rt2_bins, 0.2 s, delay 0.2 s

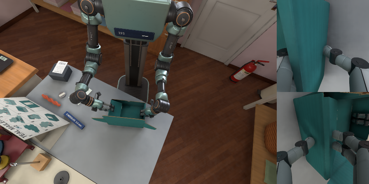R 486 -115 74, 0 68 -74, -1 74 68, 30, tips 0 -24 145, 12 24 146, -12 24 147. L 485 127 23, 2 -33 -94, -1 94 -33, 2, tips 0 7 141, 12 -12 145, -12 -12 146. Base. Camera 740 50 914, -44 2 -90, -10 99 7

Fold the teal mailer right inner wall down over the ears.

0 128 128 124 113 128 128 195 128 127 128 128 128 128 128 128 128 128 128 128 128 128 128 255 128 128 128 128 128 128 128 128 128 128 128 128
